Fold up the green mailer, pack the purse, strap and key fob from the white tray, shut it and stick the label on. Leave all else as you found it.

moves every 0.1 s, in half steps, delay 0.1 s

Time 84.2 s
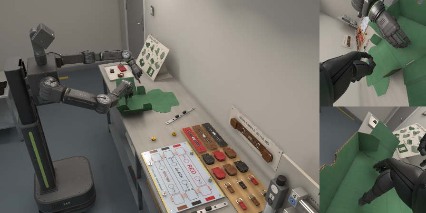C533 R442770688500600497500503600081t512489603i518589604m503590605r490590602l476588586e416720597 L462744723531594515456500590000t528434580i524408602m504466554r491469549l481469546e366706737

hold
hold
L496498499
R498498499 L494498498
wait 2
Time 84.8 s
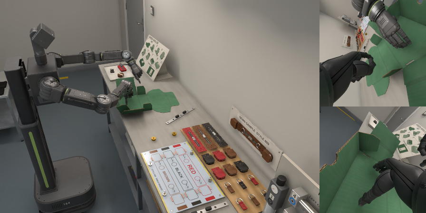C533 R442770687500600497500503600081t512489603i518589604m503590605r490590602l476588586e416720597 L462744723530594515456500590000t528434580i524408602m504466554r491469549l481469546e366706737

hold
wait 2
Lt499506507i498500501
Lt497523519i494501501m500500503r500500501
Lt492552527i492503502m501499505r500499503l501499501
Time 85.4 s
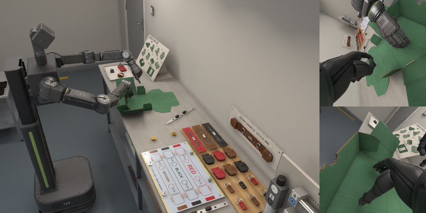C533 R442770688500600497500503600081t512489603i518589604m503590605r490590602l476588586e416720597 L461744723530594515456500590000t527437583i523407602m504466554r491469549l481469546e366706738

Lt490561519i492503501m501498507r500498505l501500501
Lt488554506i494502501l501499503
Lt491534497m500498504r500499503
hold
